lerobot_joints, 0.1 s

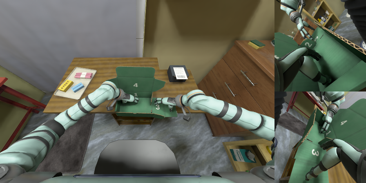R joints 29 66 -44 128 73 -54 12, 375 -161 791, 4 5 -100, 47 88 6, 81, tips 13 -11 103, 18 89 104, 2 92 105. L joints 35 33 -40 112 79 -81 -10, 411 44 774, 14 0 -99, -6 100 -1, 65, tips 11 -1 104, 17 -78 105, 4 -78 105. Torso joints 210. Base. Head 0 48. Camera 152 -1 1318, 54 0 -84, 0 -100 0
{"right_j1.pos": 28.9, "right_j2.pos": 65.5, "right_j3.pos": -43.9, "right_j4.pos": 127.8, "right_j5.pos": 72.7, "right_j6.pos": -53.6, "right_j7.pos": 11.6, "right_grip.pos": 100, "right_thumb_x.pos": 12.5, "right_thumb_y.pos": -10.8, "right_thumb_z.pos": 103.1, "right_index_x.pos": 17.7, "right_index_y.pos": 89.5, "right_index_z.pos": 103.9, "right_middle_x.pos": 2.3, "right_middle_y.pos": 91.9, "right_middle_z.pos": 104.8, "left_j1.pos": 35.0, "left_j2.pos": 32.8, "left_j3.pos": -39.7, "left_j4.pos": 111.7, "left_j5.pos": 78.6, "left_j6.pos": -81.4, "left_j7.pos": -9.6, "left_grip.pos": 80, "left_thumb_x.pos": 11.3, "left_thumb_y.pos": -0.7, "left_thumb_z.pos": 103.9, "left_index_x.pos": 17.2, "left_index_y.pos": -78.0, "left_index_z.pos": 104.9, "left_middle_x.pos": 3.6, "left_middle_y.pos": -77.8, "left_middle_z.pos": 105.5, "t1.pos": 209.8, "forward.pos": 0.0, "left.pos": 0.0, "turn_left.pos": 0.0, "pan.pos": -0.1, "tilt.pos": 48.0}

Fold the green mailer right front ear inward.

{"right_j1.pos": 24.9, "right_j2.pos": 75.3, "right_j3.pos": -42.0, "right_j4.pos": 127.2, "right_j5.pos": 86.9, "right_j6.pos": -44.6, "right_j7.pos": -11.6, "right_grip.pos": 100, "right_thumb_x.pos": 12.6, "right_thumb_y.pos": -11.1, "right_thumb_z.pos": 102.7, "right_index_x.pos": 18.5, "right_index_y.pos": 89.9, "right_index_z.pos": 103.9, "right_middle_x.pos": 3.4, "right_middle_y.pos": 90.4, "right_middle_z.pos": 104.7, "left_j1.pos": 34.5, "left_j2.pos": 32.4, "left_j3.pos": -40.1, "left_j4.pos": 110.3, "left_j5.pos": 77.7, "left_j6.pos": -81.0, "left_j7.pos": -10.6, "left_grip.pos": 80, "left_thumb_x.pos": 12.8, "left_thumb_y.pos": -1.2, "left_thumb_z.pos": 104.3, "left_index_x.pos": 17.6, "left_index_y.pos": -77.2, "left_index_z.pos": 105.5, "left_middle_x.pos": 3.7, "left_middle_y.pos": -77.7, "left_middle_z.pos": 105.5, "t1.pos": 209.7, "forward.pos": 0.0, "left.pos": -0.1, "turn_left.pos": 0.0, "pan.pos": 0.0, "tilt.pos": 48.0}
